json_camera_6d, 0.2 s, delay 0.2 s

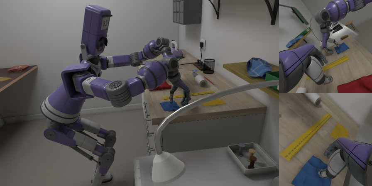R 202 46 1034, -19 92 34, 96 11 25, 46, tips 15 16 124, 21 78 125, 4 77 125, -13 76 121. L 191 -122 1195, 14 97 18, -25 -14 96, 42, tips 15 -18 124, 21 -75 125, 4 -75 125, -12 -76 121. Base. Camera 1368, -8 -91 -40
{"right": {"position": [0.202, 0.046, 1.034], "rotation": [-0.198, -0.378, 0.904, 0.961, 0.105, 0.255], "gripper": 0.046, "thumb": [0.015, 0.016, 0.124], "index": [0.021, 0.078, 0.125], "middle": [0.004, 0.077, 0.125], "ring": [-0.013, 0.076, 0.121]}, "left": {"position": [0.191, -0.122, 1.195], "rotation": [-0.958, 0.182, -0.220, -0.247, -0.141, 0.959], "gripper": 0.042, "thumb": [0.015, -0.018, 0.124], "index": [0.021, -0.075, 0.125], "middle": [0.004, -0.075, 0.125], "ring": [-0.012, -0.076, 0.121]}, "base": [0.000, 0.000, 0.000]}

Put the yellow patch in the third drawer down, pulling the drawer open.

{"right": {"position": [0.211, 0.013, 1.023], "rotation": [-0.198, -0.380, 0.904, 0.980, -0.100, 0.173], "gripper": 0.045, "thumb": [0.015, 0.016, 0.124], "index": [0.021, 0.078, 0.125], "middle": [0.004, 0.077, 0.125], "ring": [-0.012, 0.077, 0.121]}, "left": {"position": [0.191, -0.122, 1.195], "rotation": [-0.958, 0.183, -0.220, -0.248, -0.141, 0.959], "gripper": 0.043, "thumb": [0.015, -0.018, 0.124], "index": [0.021, -0.076, 0.125], "middle": [0.004, -0.075, 0.125], "ring": [-0.012, -0.076, 0.121]}, "base": [0.000, 0.000, 0.000]}
